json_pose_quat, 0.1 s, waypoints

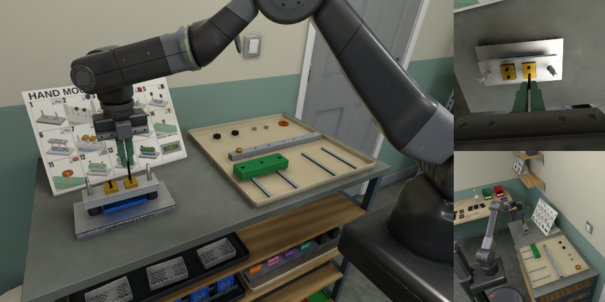R 503 518 153, 0 0 -100, 1 -100 0, 4. Base. Camera -113 575 499, 77 -42 -48, -46 -89 3
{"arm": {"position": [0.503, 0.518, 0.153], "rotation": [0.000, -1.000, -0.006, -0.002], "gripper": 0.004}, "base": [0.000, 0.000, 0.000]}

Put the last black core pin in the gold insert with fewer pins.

{"arm": {"position": [0.503, 0.518, 0.130], "rotation": [-0.001, -1.000, -0.006, -0.001], "gripper": 0.000}, "base": [0.000, 0.000, -0.001]}
